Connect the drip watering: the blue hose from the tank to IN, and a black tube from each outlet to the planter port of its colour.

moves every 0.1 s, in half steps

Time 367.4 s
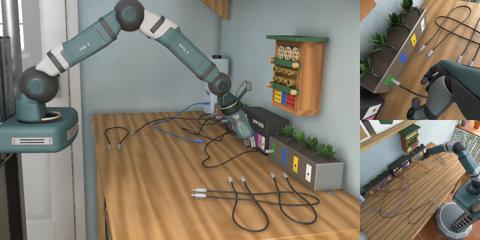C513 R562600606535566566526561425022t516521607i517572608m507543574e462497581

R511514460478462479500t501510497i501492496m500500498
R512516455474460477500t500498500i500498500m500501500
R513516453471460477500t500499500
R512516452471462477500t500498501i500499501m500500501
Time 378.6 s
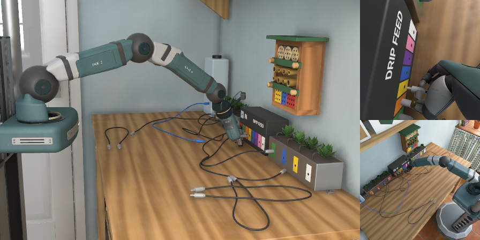C513 R565613666548550572504581441001t518536606i519559608m506545562e467523609

Ri501495497
Rt501506497
hold
hold
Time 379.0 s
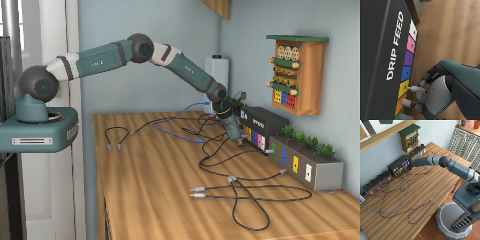C513 R565613666548550572504581441001t518536606i519558607m506545562e467524609

hold
hold
R503500500500502500500
R506500501
R508500501
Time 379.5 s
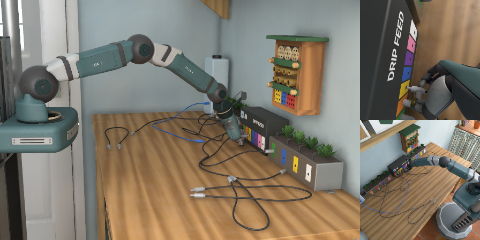C513 R566613666548550572504581441001t518536606i519558607m506545562e467524609

R508498501
R508498501
R508498501
hold
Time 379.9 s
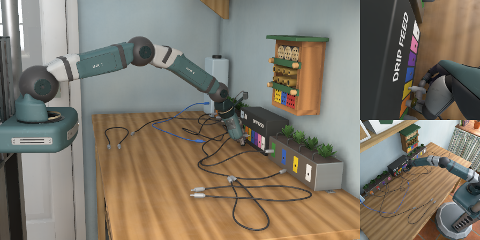C513 R567613667548550572504581441001t518536606i519559607m506545562e468526609

Ri501494497
Rt501507497i501493497
Rt501508496i501492496
Rt502512494i502489494m500500501
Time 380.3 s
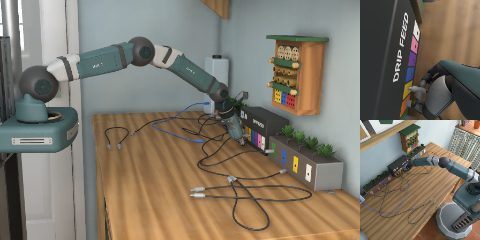C513 R567613667548550572504581441001t517536606i518559607m506545562e468526609

Rt503520487i504482488
R504498502t504525482i505477483
Rt504526482
hold
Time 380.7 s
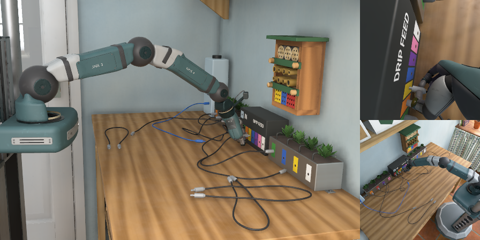C513 R567613667548550572504581441000t518537606i518559608m506545563e468526609

hold
Ri506476481
R505500504
R507498503
